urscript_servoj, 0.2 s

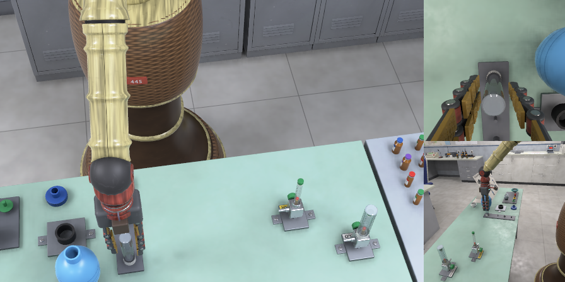R joints 0 41 25 69 0 44 -8, 729 0 867, 1 0 -100, 13 -99 0, 42. Torso joints 258. Camera 1432 159 2202, -59 2 -81, 3 100 0
servoj([0.0021, 0.7131, 0.4387, 1.2029, 0.0036, 0.7695, -0.1388])
rq_move(173)
set_torso([0.258])

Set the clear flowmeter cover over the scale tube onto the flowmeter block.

servoj([0.0019, 0.7163, 0.4373, 1.2000, 0.0021, 0.7731, -0.1375])
rq_move(216)
